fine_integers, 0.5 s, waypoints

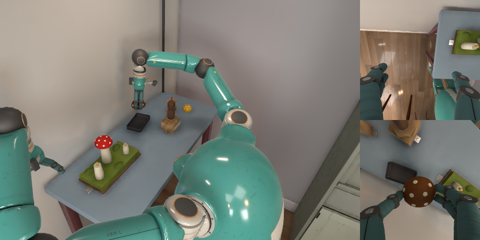R 529 -243 204, 7 5 -100, -58 81 0, 59, tips 0 -41 145, 12 36 146, -12 35 147. L 432 349 279, 1 0 -100, 0 -100 0, 126, tips 0 75 145, 12 -74 147, -12 -74 147. Base. Camera -100 548 865, 36 -71 -61, -88 -48 5
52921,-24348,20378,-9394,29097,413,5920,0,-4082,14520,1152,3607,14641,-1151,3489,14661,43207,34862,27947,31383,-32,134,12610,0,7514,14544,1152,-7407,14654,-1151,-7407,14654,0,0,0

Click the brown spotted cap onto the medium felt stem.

50774,-4648,21590,-16150,25905,1048,4476,0,-1357,13939,1152,1515,14236,-1152,1431,14246,43211,34888,27948,31376,-31,143,12610,0,7515,14544,1152,-7409,14653,-1152,-7409,14653,-6,-1,0
